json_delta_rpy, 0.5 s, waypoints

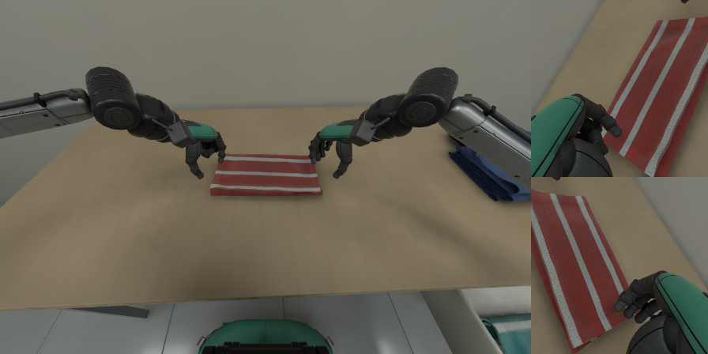R 495 -147 892, -3 -2 -100, 82 58 -4, 51, tips 15 14 124, 21 80 125, 4 80 125, -12 81 122, -27 83 109. L 495 134 891, -2 2 -100, -82 57 3, 33, tips 15 -14 124, 15 -80 125, 7 -43 74, -10 -40 66, -21 -39 59. Base. Head 0 35. Camera 188 0 1198, 66 0 -75, 0 -100 0

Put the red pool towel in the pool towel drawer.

{"right": {"position": {"x": 17.9, "y": 9.9, "z": 0.9}, "rotation": {"roll": 0.9, "pitch": -0.8, "yaw": 25.6}, "grip": 0.58, "thumb": {"thumb_x": 0.3, "thumb_y": -2.4, "thumb_z": 0.0}, "index": {"index_x": 0.1, "index_y": 3.2, "index_z": 0.0}, "middle": {"middle_x": 0.1, "middle_y": 2.0, "middle_z": 0.0}, "ring": {"ring_x": -0.2, "ring_y": 2.5, "ring_z": 0.0}, "little": {"little_x": 0.1, "little_y": 2.0, "little_z": 0.0}}, "left": {"position": {"x": 20.4, "y": -7.1, "z": 1.2}, "rotation": {"roll": -0.8, "pitch": -0.7, "yaw": -26.3}, "grip": 0.38, "thumb": {"thumb_x": -0.2, "thumb_y": 3.3, "thumb_z": 0.1}, "index": {"index_x": 0.0, "index_y": -2.2, "index_z": 0.6}, "middle": {"middle_x": 0.0, "middle_y": 0.1, "middle_z": 0.0}, "ring": {"ring_x": -0.1, "ring_y": -0.1, "ring_z": -0.5}, "little": {"little_x": 0.1, "little_y": -0.1, "little_z": 0.2}}}
